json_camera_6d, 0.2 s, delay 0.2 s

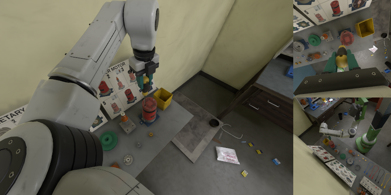R -8 -59 441, 0 61 79, 82 -45 36, 31. Base. Head -6 52. Camera 650, 0 -62 -79
{"arm": {"position": [-0.008, -0.059, 0.441], "rotation": [-0.577, -0.644, 0.502, 0.817, -0.455, 0.355], "gripper": 0.031}, "base": [0.000, 0.000, 0.000], "head": [-0.104, 0.908]}

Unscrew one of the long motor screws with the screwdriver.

{"arm": {"position": [-0.009, -0.057, 0.442], "rotation": [-0.999, -0.041, 0.033, 0.053, -0.788, 0.614], "gripper": 0.021}, "base": [0.000, 0.000, 0.000], "head": [-0.104, 0.908]}
